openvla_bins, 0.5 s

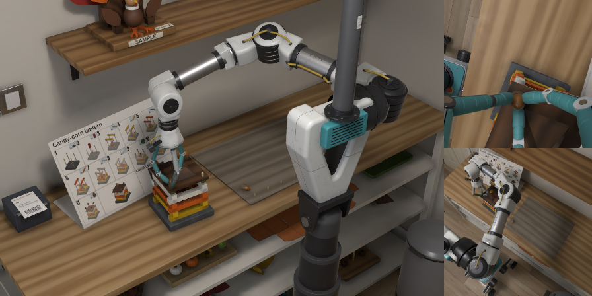R -157 102 2138, 0 82 57, -39 -52 76, 11, tips 0 -13 197, 10 6 197, -10 7 197. Base. Camera 1482, 0 -82 -57

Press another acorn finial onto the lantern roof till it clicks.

128 128 128 128 128 128 9 128 100 140 163 148 150 93 148 150 128 128 128
